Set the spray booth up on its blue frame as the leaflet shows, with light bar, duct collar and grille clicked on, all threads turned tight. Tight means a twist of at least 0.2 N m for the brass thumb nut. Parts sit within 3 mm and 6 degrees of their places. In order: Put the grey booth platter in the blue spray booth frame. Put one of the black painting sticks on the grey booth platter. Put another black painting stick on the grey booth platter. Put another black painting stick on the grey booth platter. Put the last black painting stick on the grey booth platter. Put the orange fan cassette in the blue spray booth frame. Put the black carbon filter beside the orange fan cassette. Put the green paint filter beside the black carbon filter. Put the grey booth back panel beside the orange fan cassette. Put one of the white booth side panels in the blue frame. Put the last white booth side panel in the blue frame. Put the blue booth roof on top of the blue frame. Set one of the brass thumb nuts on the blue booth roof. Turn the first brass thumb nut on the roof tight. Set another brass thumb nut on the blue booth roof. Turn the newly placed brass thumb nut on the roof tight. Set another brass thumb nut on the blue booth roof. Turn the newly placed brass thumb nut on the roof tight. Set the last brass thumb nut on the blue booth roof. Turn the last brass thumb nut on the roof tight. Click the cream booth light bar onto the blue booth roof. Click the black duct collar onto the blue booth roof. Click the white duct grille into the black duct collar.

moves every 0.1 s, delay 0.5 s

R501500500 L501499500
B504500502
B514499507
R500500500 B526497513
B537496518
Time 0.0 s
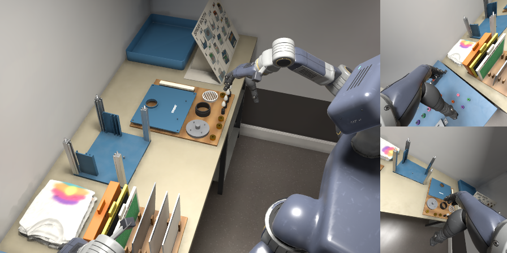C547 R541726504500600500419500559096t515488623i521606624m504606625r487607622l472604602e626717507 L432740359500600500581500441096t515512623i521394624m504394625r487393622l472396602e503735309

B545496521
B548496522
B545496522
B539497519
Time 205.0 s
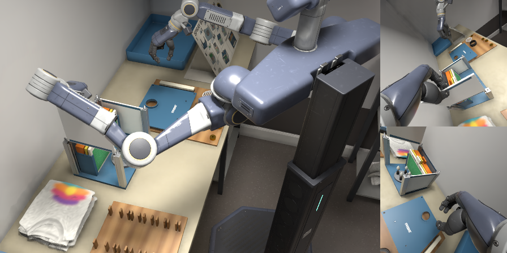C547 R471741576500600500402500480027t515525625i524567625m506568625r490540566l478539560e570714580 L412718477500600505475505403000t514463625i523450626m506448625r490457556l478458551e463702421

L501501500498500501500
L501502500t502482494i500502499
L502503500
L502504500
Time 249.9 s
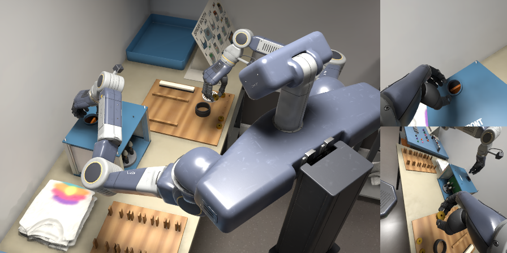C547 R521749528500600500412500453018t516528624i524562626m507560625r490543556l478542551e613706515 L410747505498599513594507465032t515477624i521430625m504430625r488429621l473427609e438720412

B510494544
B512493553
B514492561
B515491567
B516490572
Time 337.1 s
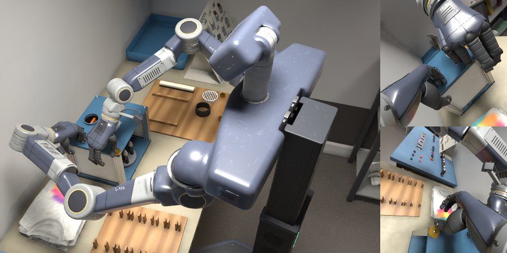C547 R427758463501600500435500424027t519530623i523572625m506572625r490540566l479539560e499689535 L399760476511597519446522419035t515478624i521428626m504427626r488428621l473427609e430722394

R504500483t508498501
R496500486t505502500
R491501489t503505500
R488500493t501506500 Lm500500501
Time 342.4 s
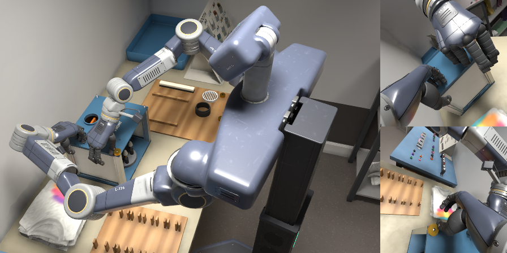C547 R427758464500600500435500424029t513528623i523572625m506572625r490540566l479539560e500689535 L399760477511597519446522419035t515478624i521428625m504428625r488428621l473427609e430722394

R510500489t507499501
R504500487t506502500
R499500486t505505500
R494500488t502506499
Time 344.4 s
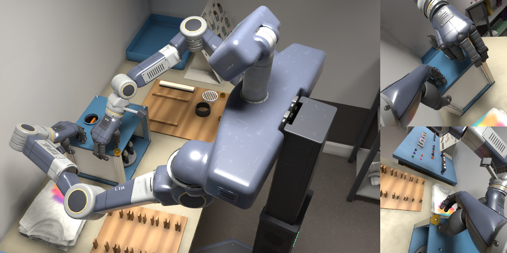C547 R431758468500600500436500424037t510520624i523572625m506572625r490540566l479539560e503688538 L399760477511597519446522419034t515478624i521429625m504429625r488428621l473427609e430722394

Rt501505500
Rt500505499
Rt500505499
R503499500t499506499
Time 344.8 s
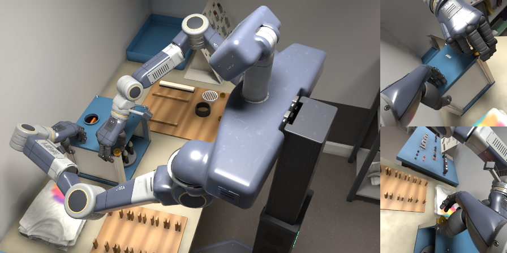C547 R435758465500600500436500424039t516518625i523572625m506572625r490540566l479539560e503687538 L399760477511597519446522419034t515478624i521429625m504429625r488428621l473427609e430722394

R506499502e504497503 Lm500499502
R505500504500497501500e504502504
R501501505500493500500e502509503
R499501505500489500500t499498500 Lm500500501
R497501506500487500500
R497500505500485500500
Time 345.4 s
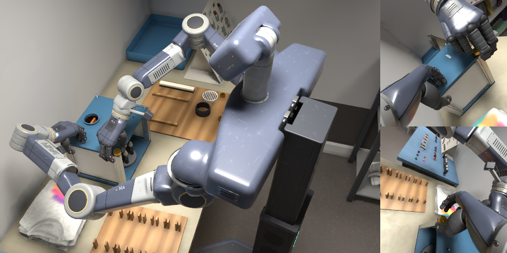C547 R436758466500600500436500424034t516523624i523572625m506572625r490540566l479539560e504686539 L399760477511597519446522419034t515478624i521429625m504429625r488428621l473427609e430722394

R499500503500484500500
R500500501500484500500 Li500499500
R501500500500485500500
R501500500500487500500e492505493
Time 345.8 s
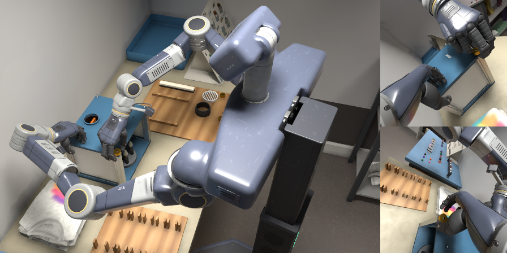C547 R435758468500600500448500415033t515523624i523572625m506572625r490540566l479539560e505692540 L399760477511597519446522419034t515478624i521429625m504428625r488428621l473427609e430722394

R501500500500490500500
R500500500500494500500 Lm499500501
R500500500500496500500
R501500500500497500500
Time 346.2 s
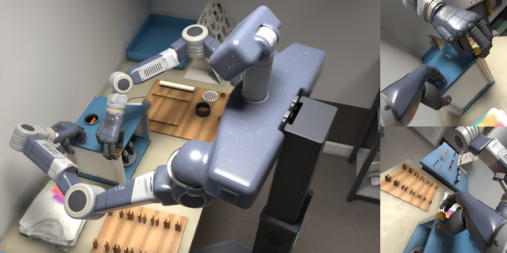C547 R435758469500600500470500405034t515522624i523572625m506572625r490540566l479539560e503698538 L399760477511597519446522419034t515478624i521429625m504428625r488428621l473427609e430722394

hold
hold
hold
hold
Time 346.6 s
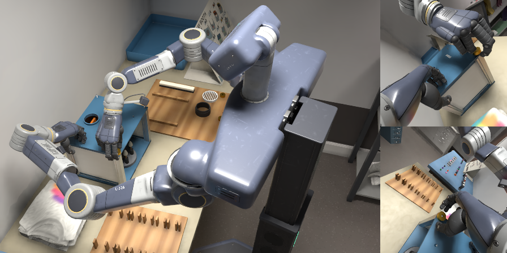C547 R435758469500600500481500402034t515522624i523572625m506572625r490540566l479539560e501699537 L399760477511597519446522419034t515478624i521428625m504428625r488428621l473427609e430722394

Lm500500502
Li500501500
R500500501
Rt500502500i500498500m500497500
Rt500510500i500489500m500489500
Rt501508499i500496499m500496499
Rt500500501i500498500m500498500
Rt500499500i500497500m500498499 Lm500500501
Rt502520494i499489497m499488496r500501498l500500498
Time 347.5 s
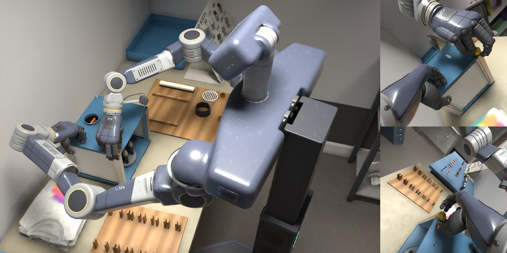C547 R435759469500600500482500402033t515523624i523572625m506571625r490540566l479539560e501699537 L399760477511597519446522419034t515478624i521429625m504429625r488428621l473427609e430722394

Rt504538483i497480493m499480491r500500497
Rt506546474i497477490m499476488l501500497
R500499500r500500497
R500499499500511500500t506545474i496477490m500477488r500500497l501501497
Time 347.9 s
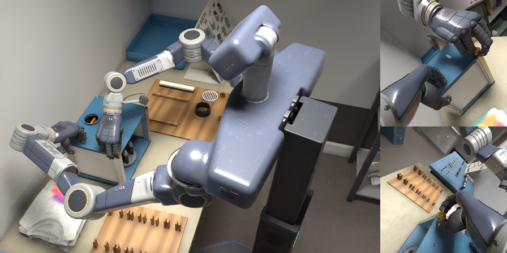C547 R435759469500600500482500402023t515527624i523566625m506565625r490540566l479539560e501699537 L399760477511597519446522419034t515478624i521429625m504429625r488428621l473427609e430722394

R500499498500525500500t505542476m502480489r500500497e510484510 Li500500501
R501499498500533500500t505538480i491483493m502482491r500500497l500500498 Lm500500502
R501499498500534500500t505532485i490488495m501485493r500500497l500500498 Li500499500
R501499498500533500500t506525489i491491496m500488494l500500498 Li500499500
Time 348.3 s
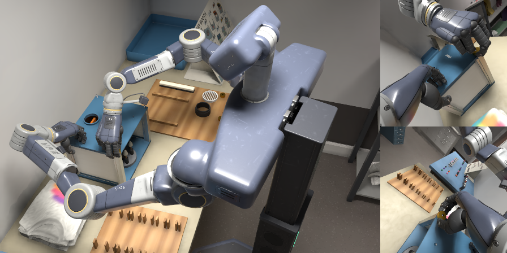C547 R435759469500600500482500402011t516533623i527560624m503560624r490540563l479539557e501699537 L399760477511597519446522419034t515478624i521429625m504429625r488428621l473427609e430722394

R500500498500531500500t505518494i495492497m500491496r499501498l500501498e496448486
R500500499500528500500t504514496i496492497m500493497
R500499499500525500500l500501499 Lm500499501
R501500499500524500500t502519494i497489496m501492497r500501499l500501499e493479483
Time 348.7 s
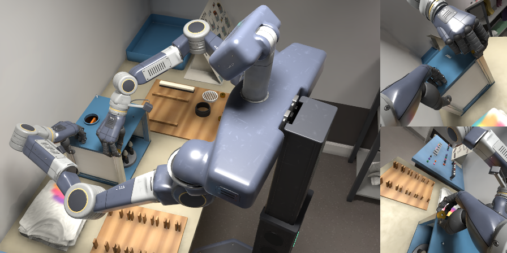C547 R435759469500600500442500419013t513532623i527559625m506561625r491540559l479540554e505690540 L399760477511597519446522419034t515478624i521429626m504429626r488428621l473427609e430722394

R501500499500526500500t503526490i497486495m501489495e494504496
R500500499500531500500t504533485i497482493m500486493r500502499e491516499 Li500501499
R500499499500534500500t505535483i496481492m499484492
R500499499500535500500 Li500501499
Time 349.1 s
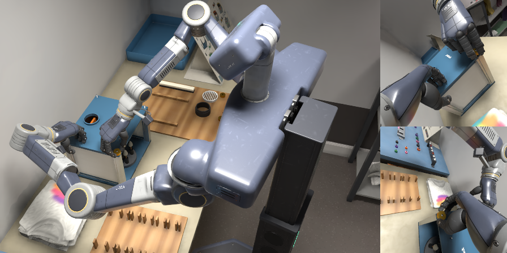C547 R435759469500600500413500451015t516531624i524562625m505561624r490541557l478541552e503668532 L399760477511597519446522419034t515478624i521428626m504429625r488428621l473427609e430722394

R499499499500527500500t502518494i498490497m500492497e485503484 Li500501500
R499499500500513500500t500499500i501500500m501500500r500499500
Rt500498500i501501500m501502500
Rt500498500i500503500m501503500
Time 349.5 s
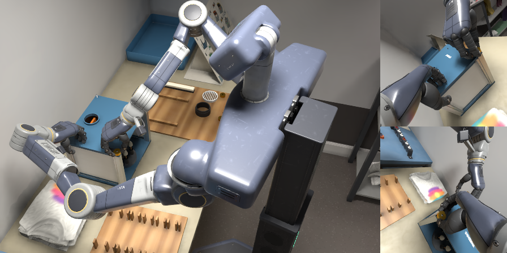C547 R435759469500600500400500493014t516532624i525562625m505561624r490543556l478542551e499671530 L400760477511597519446522419034t515478624i521428625m504429625r488428621l473427609e430722394

Rt500498500i500504500m501504500
Rt500495500i500507500m501508500r500499502l500499501 Li500500501
Rt500494500i499506500m501507500r500499506l501497503 Lm500500502
Rt500496500l501498505
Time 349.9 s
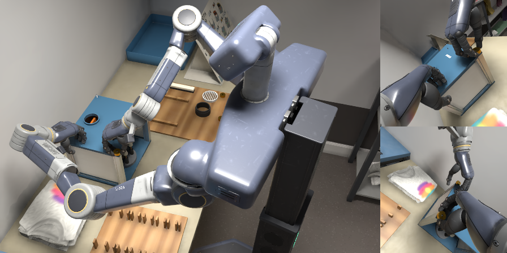C547 R435758469500600500401500517018t515529624i525562625m505562625r490542556l478542551e496672526 L399760477511597519446522419034t515478624i521429625m504428625r488428621l473427609e430722394

Rt500499500l500499503
Rr500500502l500500502
R501500500500489500500r500500502l500500502
R501500500500469500500r500500502e515497516 Li500499500
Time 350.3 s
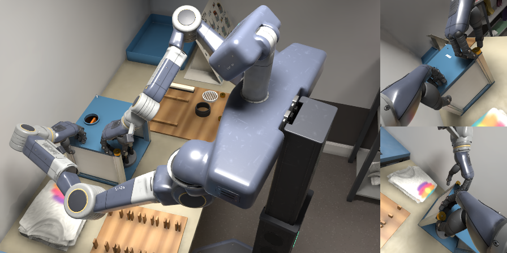C547 R435758469500600500401500517030t515524624i525569625m506569625r490541559l478540552e496672526 L399760477511597519446522419034t515478624i521429626m504428625r488428621l473427609e430722394

R501500501500460500500r500500502l500500502e518490515
R501500502500466500500r500500502
R500499501499472500500l501500502 Li500500499m500500501
R499499501499474500500
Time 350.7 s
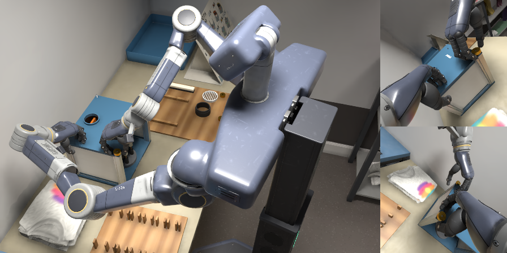C547 R435758468500600500401500510033t515523624i524570625m506571625r490541563l478539556e497672527 L399760477511597519446522419034t515478624i521429626m504428626r488428621l473427609e430722394

R500499500500479501500
R501500500500489501500
R501500500
hold
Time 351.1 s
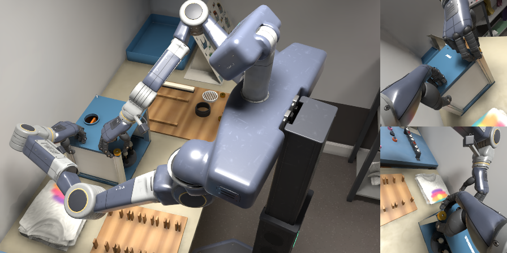C547 R435759469501600500409501460032t515523624i524570625m506571625r490541565l478539558e503670533 L399760477511597519446522419034t515478624i521429626m504428625r488428621l473427609e430722394

Rt500507500i500493500m500494500
Rt500506500i500495500m500496500
Rt501518496i499492498m500492498r500500499l500500499 Li500500501
Rt500503500i500496500m500496500r500500501l500500501
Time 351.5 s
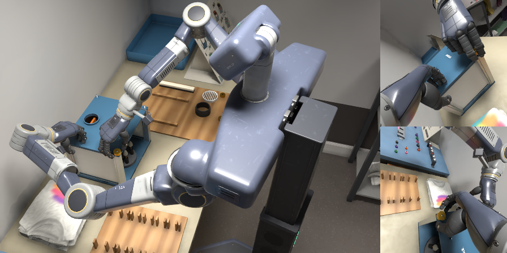C547 R435758469500600500418500443032t515523624i524570625m506571625r490541566l479539559e505675537 L399760477511597519446522419034t515478624i521429625m504429625r488428621l473427609e430722394

Rt500497501i500502501m500497501
Rt501513496i499495498m500495498r500500499l500500499
Rt504533486i498486494m499487493r500500497l500500497
Ri498486495l501500497
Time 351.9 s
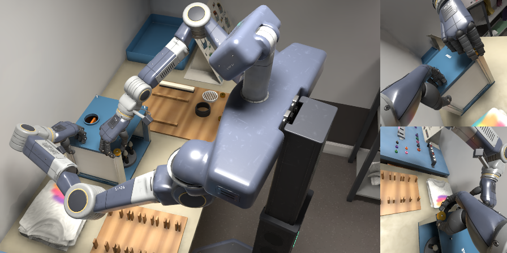C547 R435758469500600500418500443020t515529624i524565625m506565624r490541565l479539559e505675537 L399760477511597519446522419034t515478624i521429625m504428625r488428621l473427609e430722394

R500499499500503500500m500489495r500500497l501501497
R500499499500509500500t504534484i497485495m500487494r500500497
R500500499500514500500t505538480i497481493m500485493r500500497l500500498 Li500499500
R500500499500516500500t506541476i497479491m499482491r500500497l500500498e496495494
R499499499500516500500t506543475i496478491m500481491l500500498
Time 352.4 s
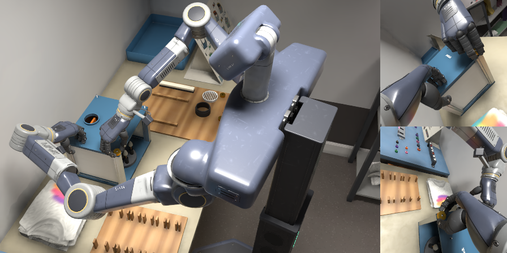C547 R435759469500600500418500443015t515532623i524563624m505562623r490541564l479539557e505675537 L399760477511597519446522419034t515478624i521429626m504429625r488428621l473427609e430722394

R499499499500516500500m500481490r500501497l500501498
R499499499500515501500l500501498
R499499499500515501500 Li500499500
R498499500500516500500t506541476m503484491r499501498l500501499
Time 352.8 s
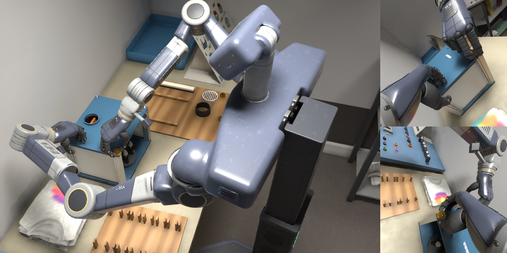C547 R435759469501600500409501459014t515533623i525562624m505562623r490541560l479540554e503671534 L399760477511597519446522419034t515478624i521429625m504428625r488428621l473427609e430722394

R498499501501516500500
R498499500501516500500
R498499500500516500500t503541476r500501499 Lm499500501
R498499500500516500500e491500490
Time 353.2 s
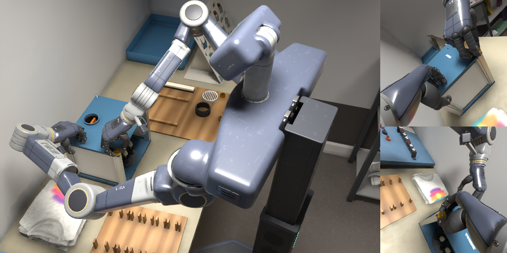C547 R436759469500600500402500481013t516533623i522563625m501560623r490541557l479541552e501671532 L399760477511597519446522419034t515478624i521429625m504428625r488428621l473427609e430722394

R498499500501516501500t503540477i498479491m502484492
R498499500501513501500
R498499500500507500500
Rt503539479i497480492 Li500501500m500500502
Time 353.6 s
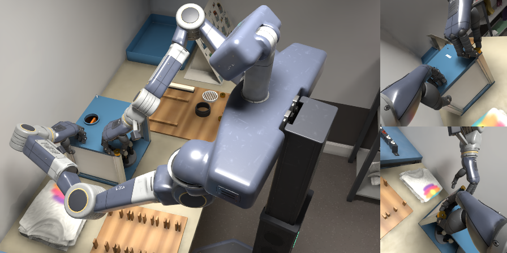C547 R435759469500600499400501505014t517533623i522563625m504561623r490542556l478541551e498673529 L399760477511598519446522419034t515478624i521428625m504429625r488428621l473427609e430722394

hold
Rt503538479i497481492m498484492 Lm501500502
hold
Rt504537481i497482493
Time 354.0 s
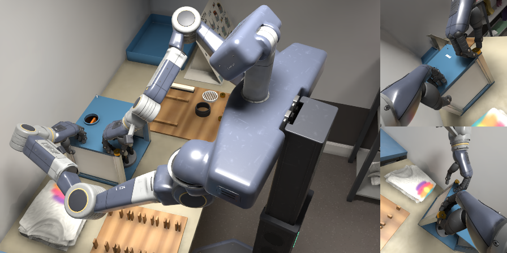C547 R435759469500600500403500523015t515532623i523563624m507562624r490543556l478542551e495673525 L400760477511598519446522419034t515478624i521428625m503429625r488428621l473427609e430722394

R500500500m501484492 Lm500499501
hold
hold
hold
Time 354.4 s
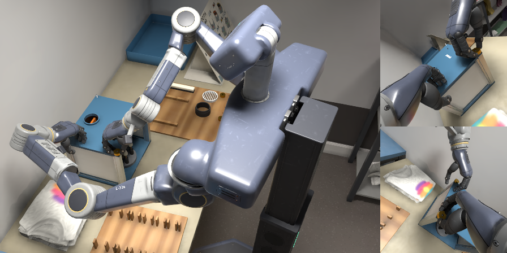C547 R435759468500600500403500523014t514533623i523562624m504562624r490543556l478542551e495673525 L400760477511597519446522419034t515478624i521429625m504429625r488428621l473427609e430722394

R500500500
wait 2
Lm500500502
Rt503529487i498486495m501487494
Rt501510497i499495499m501495499
Rt500499500i500501500m500501500
Rt500498500i500502500m500502500
Rt500498500i500503500m500503500
Rt500497500i500504500m500504500
R501500500t501492500i500507500m501507500r500500503l500499502
Rt501493501i500505501m501507501r500499504l500498505
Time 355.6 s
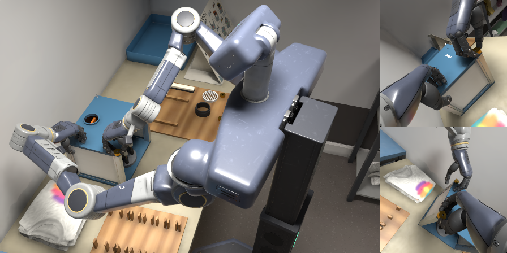C547 R435759469500600500403500523016t514532623i524563625m505563624r490543556l478542551e495673525 L399760477511597519446522419034t515478624i521429625m504429625r488428621l473427609e430722394

Rt501496501i500502501m501502501r500498507l500499504
Rr500499504
Rr500501503l501500502
Rm501500500r500500502
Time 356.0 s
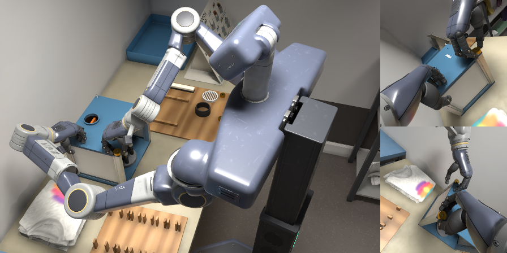C547 R435759468500600500403500523024t514528623i524567625m504567624r490543556l478541551e495673525 L399760477511597519446522419034t515478624i521429625m504429625r488428621l473427609e430722394

Rr500500502l500500502
Rl500500502 Lm500499501
Rr500499501
R500500500500497500500r500499501
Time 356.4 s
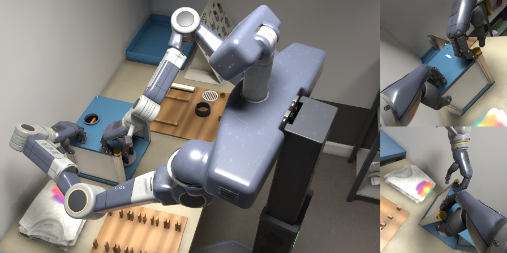C547 R435759468500600500403500523033t515523624i524571626m506571625r490541563l478540556e495673525 L399760477511597519446522419034t515478624i521429625m504429625r488428621l473427609e430722394

R500500501500480500500r500499501l501499501
R499499501500463500500e520496521
R500499502500462500500e518490515 Lm500501501
R500499501500469500500e512490508
R500499500499473500500
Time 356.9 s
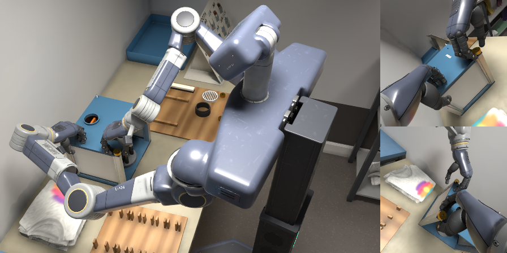C547 R435759468500600500402500521033t515523624i524571626m506571625r490541565l478540559e495673526 L399760477511597519446522419034t515478624i521429625m504428625r488428621l473427609e430722394

R500500500499475500500 Lm499500501
R500500501500475501500
R501499500500474501500e508544521
R501500500500473500500e507557519
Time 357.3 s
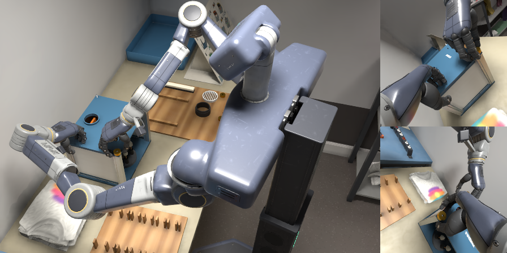C547 R435759469501600501405501470033t515523624i524571626m507571625r490540566l479539560e502670532 L399760477511597519446522419034t515478624i521429625m504429625r488428621l473427609e430722394

R501500501499480500500 Li501500500
R501500501500491500500e501522503
Lm500500502
Rt500501500i500498500m500499500
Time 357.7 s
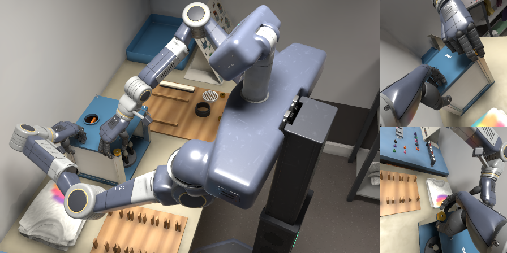C547 R435758469500600500423500436033t515523624i524571626m507571625r490540566l479539560e505681539 L399760477511597519446522419034t515478624i521429625m504428625r488428621l473427609e430722394

Rt500509500i500494500m500491500
Rt500511500i500494500m500489500
Rt500505500i500494500m500495500
Rt500501499i500498499 Li499500500
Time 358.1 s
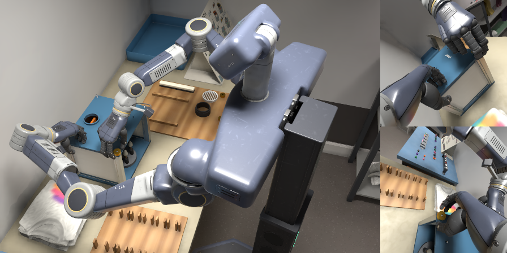C547 R435758469500600500436500423033t515523624i524571626m507571625r490540566l479539560e506692541 L399760477511598519446522419034t515478624i521429625m504429625r488428621l473427609e430721394

R500500499t502521492i498490496m499490495r500500499l500500499
Rt505538482i497482493m499481491r500500497l500500497
Rt505541479i497480492m499480490l501500497
Rt506544475i497479491m499478488r500500497
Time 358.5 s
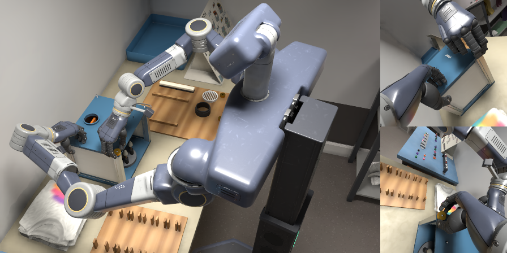C547 R435758469500600500436500423020t515529625i524564626m507564626r490540566l479539560e506692541 L399760477511597519446522419034t515478624i522429625m504429625r488428621l473427609e430721394

R500499500500505500500t504537482i497483494m498482491r500500497l501501497
R499499500500513500500t503535483i498484494e499485498
R498499501500518501500t501536481i498482493m504482491r500500497l500500498 Lm501499501
R498499501500519501500t500539479i497480492m501480490r500501497l500500498e497473493
R499499500500519500500t499538479i496482492l500500498
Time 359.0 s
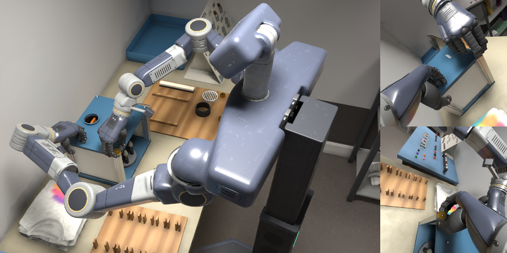C547 R435759469500600500436500423015t516531624i524561624m507563625r490540563l479539557e506692541 L400760477511598519446522419034t515478624i521429625m504429625r488428621l473427609e430721394

R499499500500519500500t497532485i496486495m499483492r500501498l500501498
R499499500500519500500i496487495m498484492r499501498
R499499501501519500500t499529487i496490496m498485493l500501499 Lm500500502
R498500502501519500500t501526489i497492496m498486493r499501499l500501499
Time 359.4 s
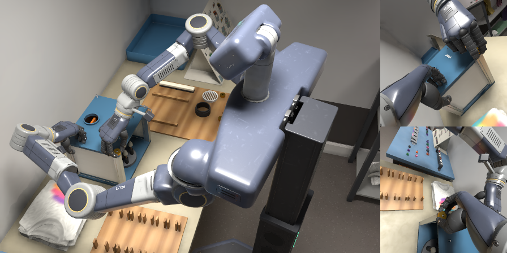C547 R435759469500600500422500438013t519533623i525560625m506562625r490540560l479539554e506683540 L399760477511597519446522419034t515478624i521429625m504429625r488428621l473427609e430722394

R498500502500519500500t502524490i498492497m498485493r500502499
R498499503500520500500t502525490e491500491
R498499503501520500500t503532486i497489496m499482491
R499499502501519500500t504537482i497486494m499479489
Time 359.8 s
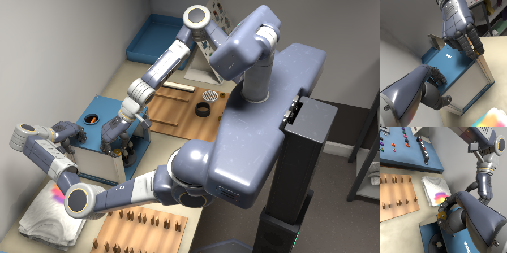C547 R435758468500600499407500462014t514532623i525559624m508564625r490541557l479540552e503677536 L399760477511597519446522419034t515478624i521428625m504428625r488428621l473427609e430722394

R499499503501519500500t504538481i497485494
R499499503501519500500t505540479i497483493m498476488e489500488
R499499503501520500500t504540480
R500499503501515500500t505539480i497484494m497477489
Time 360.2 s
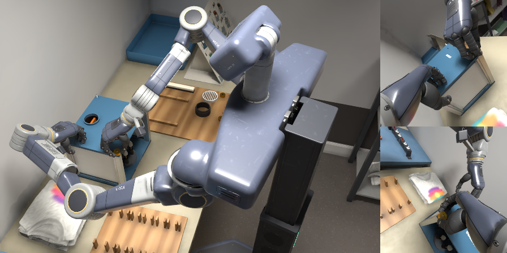C547 R435759468500600499400500490015t515532623i524560624m506564625r490543556l478541551e500677533 L399760477511597519446522419034t515478624i521429625m504428625r488428621l473427609e430722394

R500499503t505538482i497486495m495478490
Rt506535484i497489496m494481491 Lm499501501
Rt506530487i497492497m496482492
Rt501525490i498495498m503483493
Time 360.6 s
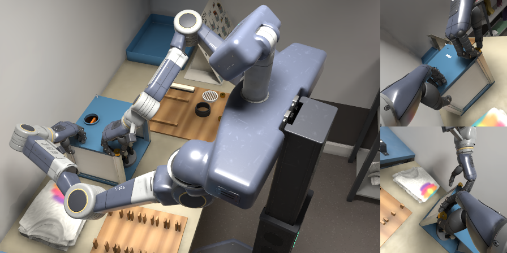C547 R435759468500600499402500518014t514532623i524559624m509564625r490543556l478541551e495678528 L399760477511597519446522419034t515478624i521429625m504428625r488428621l473427609e430722394

Rt499523491i498495498m501485493 Lm500502501
R500500501500500500500t498521492i498495498m501486494
hold
R501500501t498521492
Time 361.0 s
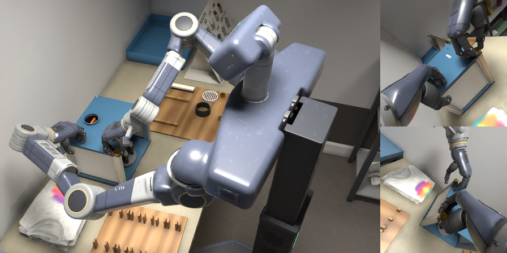C547 R435758468500600499404500527011t517534624i524557624m504564625r490543556l478541551e494678527 L399760477511597519446522419034t515478624i521429625m504428626r488428621l473427609e430722394

hold
hold
R501500500
hold
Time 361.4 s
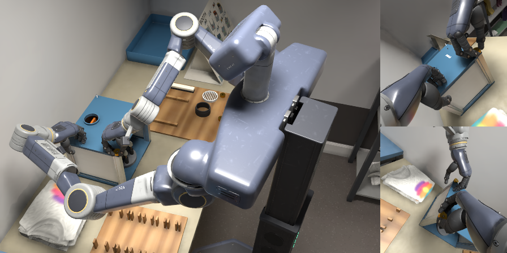C547 R435758468500600499404500527013t517533624i523558624m506564626r490543556l478541551e494679527 L399760477511597519446522419034t515478624i521429625m504428625r488428621l473427609e430722394

Lm501501501
Rt498521492i499496499
Rt498514495i499497499m500490496
Rt500503499i500499500m500497499 Lm500501501
R500500501t500499500i500501500m500501500
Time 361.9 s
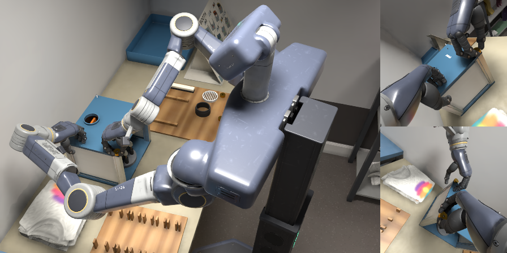C547 R435758467500600500404500527013t516533624i523558624m506565626r490543556l478541551e494679526 L399760477511597519446522419034t515478624i521429625m504429625r488428621l473427609e430722394

Rt500498500i500503500m500502500
Rt500497500i500504500m500503500 Li501500500
Rt500495500i500507500m500505500r500500501l500500501
Rt500492500i500510500m500505499r500498504l500500503
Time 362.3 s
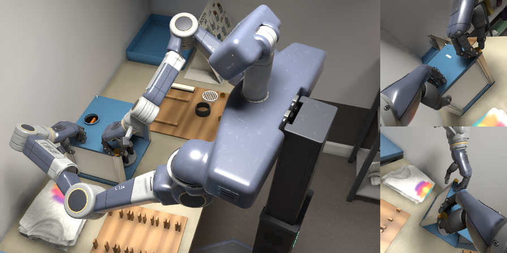C547 R435758467500600500404500527014t515532624i524558624m506565626r490543556l478541551e494679526 L399760477511597519446522419034t515478624i521429625m504429625r488428621l473427609e430722394

Rt500494500m500502499r500499503l500499503
Ri500505501r500498506l501498505
Rm501499500r500500504l500499503
Rr500500504l500500503
